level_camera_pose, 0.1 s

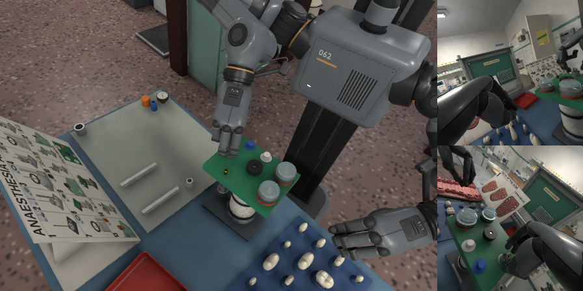R 65 478 397, 0 100 -5, -28 -5 -96, 25, tips 16 26 124, 25 67 125, 6 67 125, -13 40 65. L 260 487 202, -55 82 15, 77 44 46, 0, tips 15 -38 123, 24 -49 124, 6 -50 124, -13 -51 121. Base. Camera 723, 6 77 63, 100 -7 0
R516620349500600495472495404025t500500500i500500500m500500500r500500500 L565622300445582515577544546000t500500500i500500500m500500500r500500500 B500500500

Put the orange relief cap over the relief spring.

R516616349500600495473495404028t500497500i501504500m500504500r500500501 Lt500497500i500497500m500500499r499499500
